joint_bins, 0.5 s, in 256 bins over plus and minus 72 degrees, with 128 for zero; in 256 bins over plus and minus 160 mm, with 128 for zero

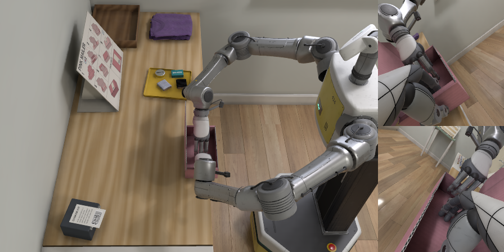R joints 61 44 -70 83 -78 50 132, 586 -38 798, 1 1 -100, 6 100 1, 72, tips 11 7 134, 25 97 135, 7 94 136, -12 96 132. L joints 82 55 -110 89 -30 33 94, 587 114 812, 0 -4 -100, 2 100 -4, 3, tips 17 -42 132, 25 -62 134, 7 -62 134, -12 -63 130. Torso joints 658. Base. Camera 727 1114 2292, -4 -65 -76, -100 3 3

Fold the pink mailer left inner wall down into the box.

128 128 128 127 128 128 127 190 128 127 128 128 128 128 128 131 128 128 128 128 126 126 128 126 128 128 126 0 135 126 127 128 130 128 128 127 129 128 128 128 127 128 128 128
